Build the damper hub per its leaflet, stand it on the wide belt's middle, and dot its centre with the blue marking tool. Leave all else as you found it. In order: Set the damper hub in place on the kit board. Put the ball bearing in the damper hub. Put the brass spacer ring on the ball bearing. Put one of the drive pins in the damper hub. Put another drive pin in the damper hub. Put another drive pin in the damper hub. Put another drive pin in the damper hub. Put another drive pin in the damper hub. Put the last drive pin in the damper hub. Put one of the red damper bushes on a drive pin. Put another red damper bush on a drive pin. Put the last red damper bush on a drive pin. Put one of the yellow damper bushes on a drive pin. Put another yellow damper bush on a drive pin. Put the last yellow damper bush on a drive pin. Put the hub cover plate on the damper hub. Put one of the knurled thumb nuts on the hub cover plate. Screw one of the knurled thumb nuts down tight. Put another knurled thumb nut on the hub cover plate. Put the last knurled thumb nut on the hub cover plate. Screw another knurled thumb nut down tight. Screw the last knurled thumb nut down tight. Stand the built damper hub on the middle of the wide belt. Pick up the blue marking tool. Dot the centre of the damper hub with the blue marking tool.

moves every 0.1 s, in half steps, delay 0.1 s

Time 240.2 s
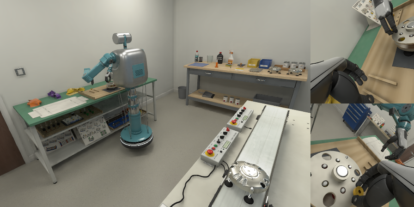C524 R325656819500600500448500415018t516529624i524562625m506562624e401584842 L286646769499600500524500403034t515478624i524429625m507429625e313603679

L538468436499530497500
L522480462499518497500
L509494487499508497500
hold
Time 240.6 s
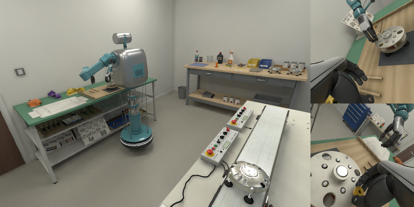C524 R325656819500600500448500415018t516529624i524562625m506562624e401584842 L293641758499600500507500400034t515478624i524429625m507429625e313594666

hold
R497502501502532501500e519484524
R497502501502566501500t499512497i499495498e529460543
R499502502499572502500
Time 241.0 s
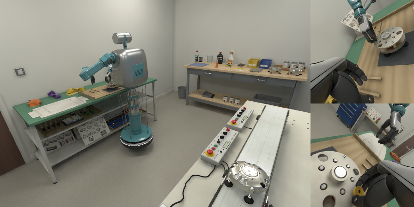C524 R325656819500600501435501424018t515529624i524562625m506562624e403582844 L293641758500600500506500400034t515478624i524429625m507429625e313594666

R499502502497552501500t500512497
R497502501499536502500
R497502501500530500500e484452496
R497500501500528500500
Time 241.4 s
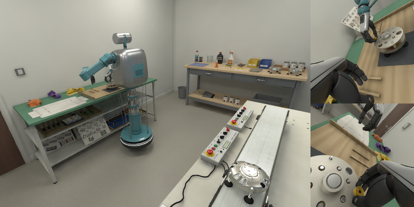C524 R325656819500600500412500452018t514529624i524561625m506562624e405573849 L293641758500600500506500400034t515478624i524429625m507429625e313594666

R497502501500528500500e476452485
R499502502500528500500e481466488
R500502500500528500500
R501504498498538499500e523538517
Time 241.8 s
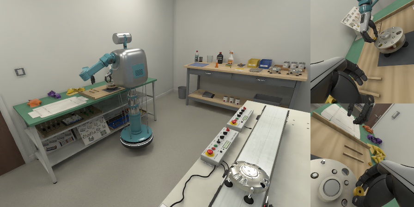C524 R325656819500600500404500470018t514529624i524561625m506562625e401563846 L293641758500600500506500400034t515478624i524429625m507429625e313594666

R500502500500556500500t503512497
R499502502502570501500 L500500500
R498502504502584501500
R498502504500598500500e484550471
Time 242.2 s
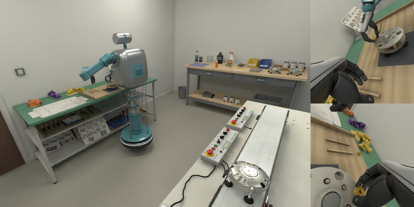C524 R325656818500600500401500513018t514529624i524561625m506563625e405573849 L293641758500600500506500400034t515478624i524429625m507429625e313594666

R499502502500606500500
R499502502502608501500e452538441
R499502502502610501500
R499500502503610499500t503511497
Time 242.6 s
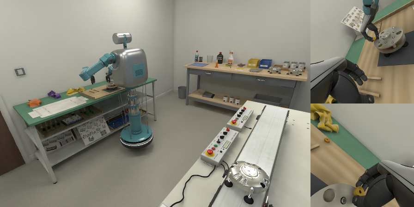C524 R325656819499600499438500578018t514529624i524561625m506563625e400582841 L293641758500600500506500400034t515478624i524429625m507429625e313594666

R497500501501608498500t502505499i500498500m500498500e453546405
R499502502500608500500t501500500i500501500m500501500
R503502499501582498500t500499500
R504502497501538498500t500499500i500503500m500502500
